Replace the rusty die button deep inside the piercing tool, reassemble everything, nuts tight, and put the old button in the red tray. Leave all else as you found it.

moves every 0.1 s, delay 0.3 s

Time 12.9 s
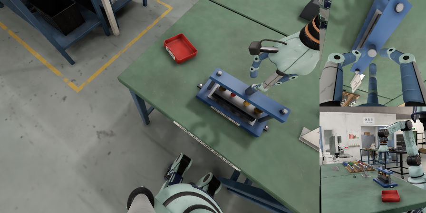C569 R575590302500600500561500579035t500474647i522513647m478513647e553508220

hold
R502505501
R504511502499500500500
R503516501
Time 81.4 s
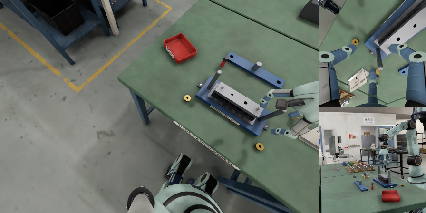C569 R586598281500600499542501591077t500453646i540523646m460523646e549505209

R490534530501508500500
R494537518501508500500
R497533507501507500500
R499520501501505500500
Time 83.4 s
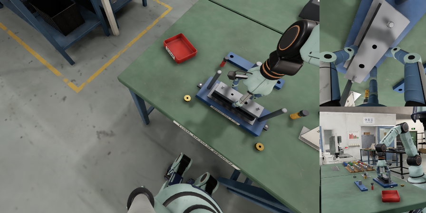C569 R578621305497600495562505579051t500459646i524518645m476517645e558514236

R500501501497500502500t500536487i490477491m510477491
R500501500499500501500i491477492m509477492
R500500500501500499500
R500496499503500498500t500537486i493477492m507477492
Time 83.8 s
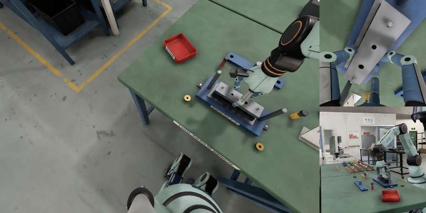C569 R578622305492599489561513578040t500459646i514516641m486516641e560516240

R499492499504500497500
R499486499503500497500i494475491m506476491
R500480500i495475491m505475491
R500476500
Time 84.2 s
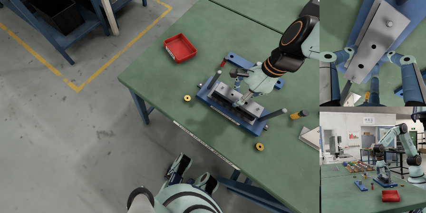C569 R578622305494599492561511578040t500458646i515516642m486516642e560515239

R500477500t500537486i481482485m519482485
R500481500
R500490500
hold
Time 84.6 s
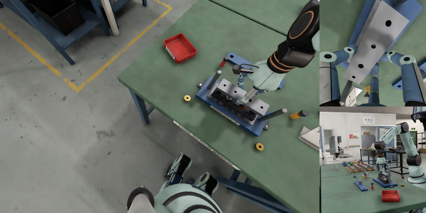C569 R578614305496600493561508579040t500458647i515515643m486515642e558513234

Ri486481488m513480488
R498497498
R489498486499500501500i487480489m512479489
R479500473
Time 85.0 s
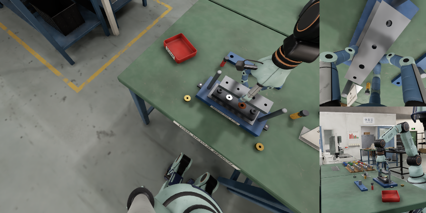C569 R578611305496600493561508579037t500460647i510517641m491517641e557512233

R472504464498501501500
R470510460
R472521463498501502500i488479488
R476530469497501502500
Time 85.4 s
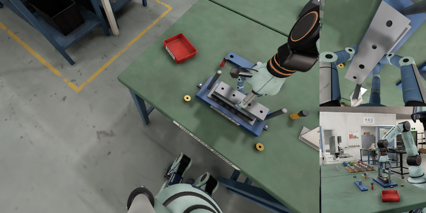C569 R572612297495600493562509578037t500460647i510517641m490517641e555510228

R484536479m511478488
R492534490498500501500
R497525496
R499514499499500501500i489478488
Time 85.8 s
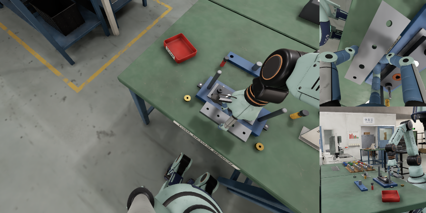C569 R560624282494599490563512577037t500460647i510517641m491517641e553508220

R500506499
R500505500t500527491i489485491m511485491
R500501500501500500500t500510498i497494498m503494498
R500500500502500499500t500499500i501501501m499501501
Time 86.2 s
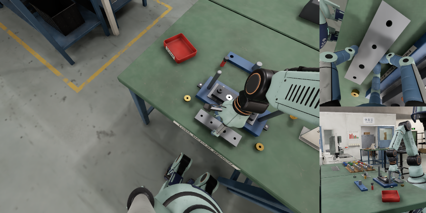C569 R559634280493599488562514577037t500460647i510517641m490517641e554510227

R500499500503500498500t500497500i503502501m497502501
R499498499504500496500t500496500i505503501m495503501
R499497499505500496500t500490500i523509504m477510504
R499497499505500496500t500494500i525507504m474507504
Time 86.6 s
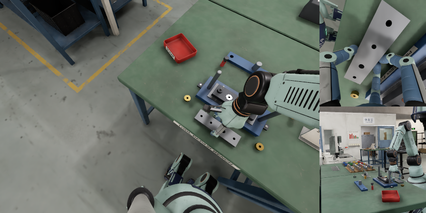C569 R559635281495599492563510577041t500456647i511518641m490518641e554509226

R500498499503500497500t500494500i524505504m475504504
R500499500t500501500i513501502m486500502
Rt500504500i506499501
Ri503499500m498499500
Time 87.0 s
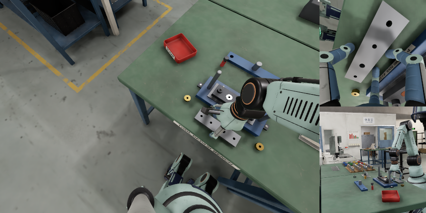C569 R559634280500600497563502578070t500449647i531524645m470525645e553508222

hold
hold
R501484500500498500500m499500500
R502467501500496500500t500506500i495497500m505497500
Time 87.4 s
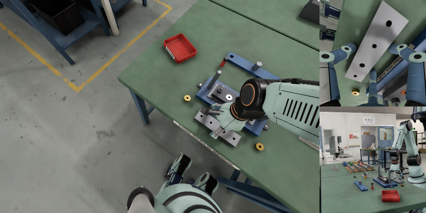C569 R559634280501600498563501578077t500452647i539524646m460524647e552508221

R506456502500496500500t500512500i490494500m510494500
R511453503500496500500t500512500i490494500m510494500
R519454506500496500500t500513500i490494500m510494500
R526458509499496501500t500513500i490494500m510494500
